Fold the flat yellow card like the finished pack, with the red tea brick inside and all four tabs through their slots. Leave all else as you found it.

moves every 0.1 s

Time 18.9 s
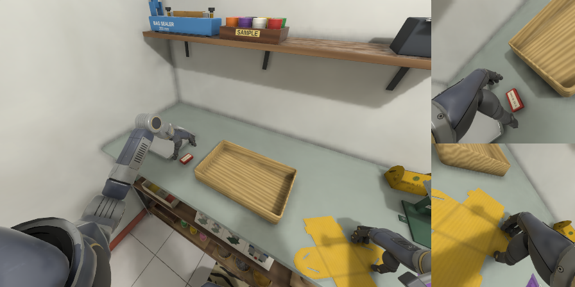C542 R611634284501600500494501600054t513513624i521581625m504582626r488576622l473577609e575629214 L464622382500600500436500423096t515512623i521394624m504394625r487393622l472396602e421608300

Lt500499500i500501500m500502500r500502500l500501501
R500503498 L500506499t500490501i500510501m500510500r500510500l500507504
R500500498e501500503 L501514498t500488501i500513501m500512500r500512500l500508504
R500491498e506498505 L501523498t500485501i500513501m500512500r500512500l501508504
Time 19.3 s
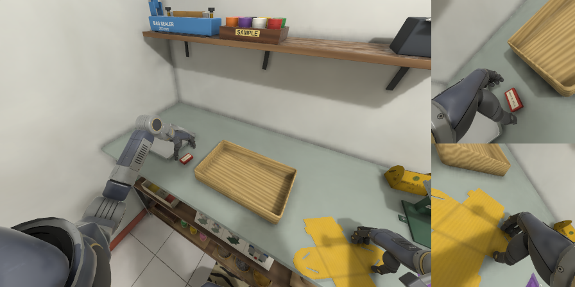C542 R611634284500600499494501600055t514511624i521581625m504580625r488576622l473577609e574629214 L464624382500600500436500423085t515503624i521404625m504403625r488402622l472402606e421609299

R499481499t501501500i500501500m500501500r500507500l500505500e517495503 L500528499t500487500i500512500m500512500r500512500l501508503
R499473499m500502500 L500523499t500488500i500511500m500512500r500512500l500508503
R500471499i500501500l500505500 L500513499t500490500i500510500m500512500r500512500l500509502
R500482499l500503500 Lt500496500i500501500m500501500r500505500l500508501
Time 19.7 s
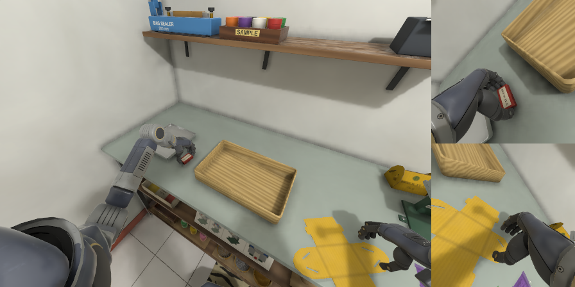C542 R611623284500600500495500600055t515512624i521581625m504582625r488582622l472582609e583626215 L465633382500600500436500423057t515490624i521417626m504417625r488418622l472412609e422612296

Lt500492500i500502500m500499500r500502500
Lt501488499i500504500m500500499
R499501499
Lt501489499i500507500m500504500r500502500l500502500
L500502500i500508499m500505500
Lt500490499
R500501500 Lt500489499
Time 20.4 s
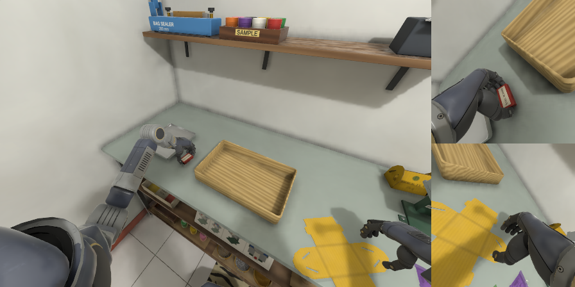C542 R611621284500600500495500600055t515512624i521582625m504582625r488582622l472584609e585625215 L465633382500600500436500423056t515487624i521417625m504416625r488421622l472419610e422612296

hold
hold
R497499504500498500500 L500496499
R493496511500495500500 L500488499
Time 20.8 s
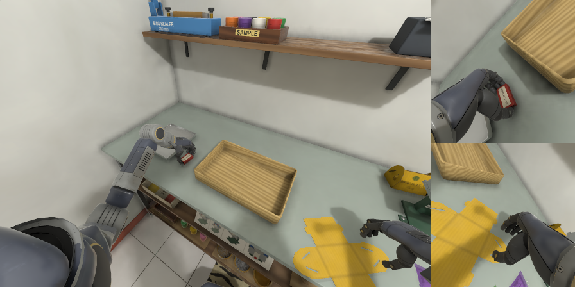C542 R611621285500600500494500600055t515512624i521582625m504582625r488582622l472584609e585625215 L465633382500600500436500423056t515488624i521417625m504417625r488421622l472419610e422612296

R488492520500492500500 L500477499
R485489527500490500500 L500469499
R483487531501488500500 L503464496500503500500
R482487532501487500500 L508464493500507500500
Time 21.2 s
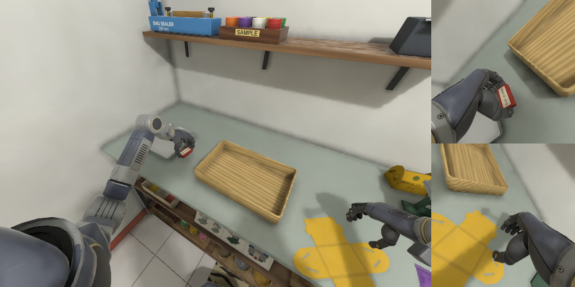C542 R605616296500600500479500598055t515512624i521582625m504582625r488582622l472584609e595620221 L465620381500600500435500424056t515488624i521417625m504417625r488421622l472419610e421608301

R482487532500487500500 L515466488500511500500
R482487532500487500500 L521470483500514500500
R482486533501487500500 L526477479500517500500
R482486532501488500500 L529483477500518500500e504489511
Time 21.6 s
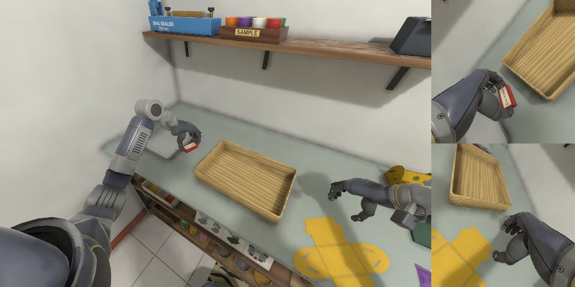C542 R597610311500600499460501592055t515512624i521582625m504582625r488582622l472584609e606612233 L474607374500600500421500439048t515483624i521421625m504418625r488421622l472419610e422602306

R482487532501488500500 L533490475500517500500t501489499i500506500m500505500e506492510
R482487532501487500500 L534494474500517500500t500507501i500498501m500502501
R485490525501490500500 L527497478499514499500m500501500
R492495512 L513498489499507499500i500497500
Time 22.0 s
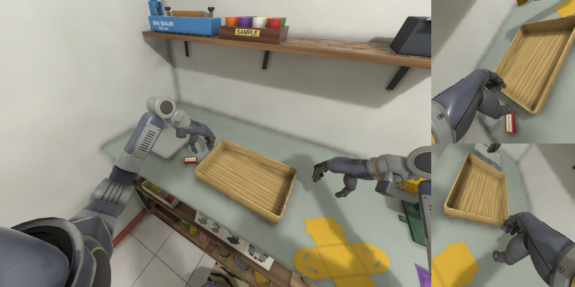C542 R589604324500600500444500583055t515512624i521582625m504582625r488582622l472584609e610604246 L487603364500600500409500460045t515482624i521422626m504422626r488421622l472419610e425600309

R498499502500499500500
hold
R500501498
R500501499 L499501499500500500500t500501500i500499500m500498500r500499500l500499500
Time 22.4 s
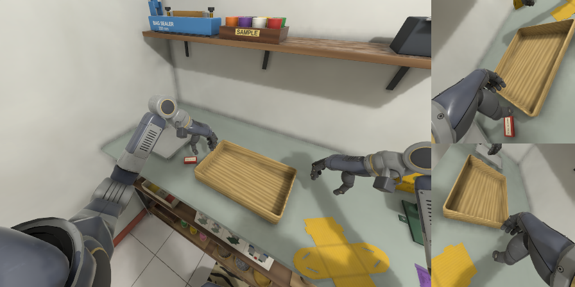C542 R589604325500600500444501583055t515512624i521582625m504582625r488582622l472584609e610603247 L488603364500600500408500461048t515485625i521422625m504422625r488421622l472419610e425600310

L495503503500502500500t500510500i500490500m500490500r500490500l500490499
L488506509500505500500t500518500i500482500m500482500r500483500l500485497
L477511518500509500500t500521499i500478499m500477500r500476500l500482494
L467516525500513500500t500518498i500485499m500482500r500484500l500488495
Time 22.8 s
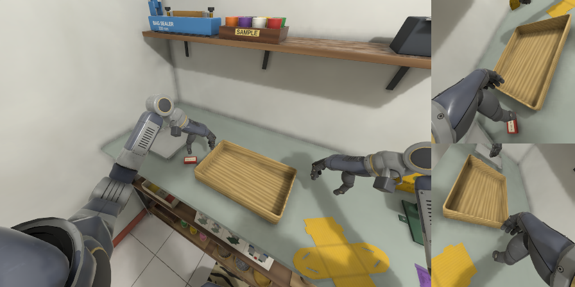C542 R589604325500600500444500583055t515512624i521582625m504582625r488582622l472584609e610603247 L483606368500600499405500468083t515501625i521403625m504404625r488403622l472404606e424599310

L467525526501515500500r500491499l500492496
L472532522501515500500i500496499r500496499
L480532515501512500500
L487526509501509500500r500499500
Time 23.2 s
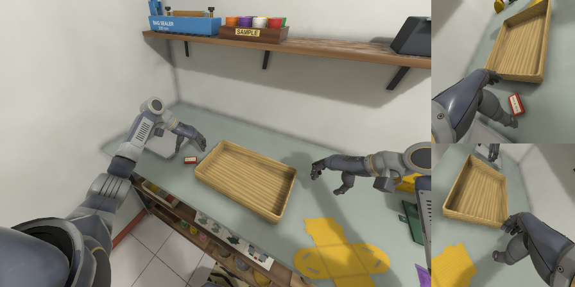C542 R589604325500600500444501583055t515512624i521582625m504582625r488582622l472584609e610603247 L472616377500600499401500487096t515512623i521395624m504394625r487394621l472396602e424597311

L494516504500505500500
L498506501500502501500
hold
hold
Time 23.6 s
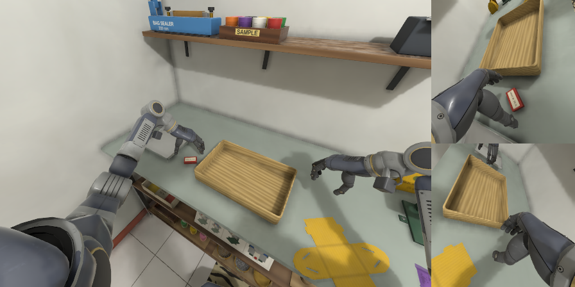C542 R589604325500600500444500583055t515512624i521582625m504582625r488582622l472584609e610603247 L469622379500600500400500493096t515512623i521394624m504394625r487393621l472396602e424596312

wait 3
L499501498
hold
hold
L500500499
hold
hold
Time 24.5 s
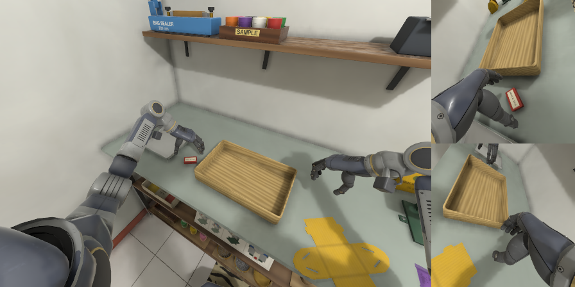C542 R589604325500600500444501583055t515512624i521582625m504582625r488582622l472584609e610603247 L469622379500600500400500493096t515512623i521394624m504394625r487393621l472396602e424596312

hold
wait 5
L500508499t500492502i500506502m500503500r500504500l500502501
L501517498t500483502i500517502m500512500r500512500l500509504
L501526498m500512500r500512500l500508504
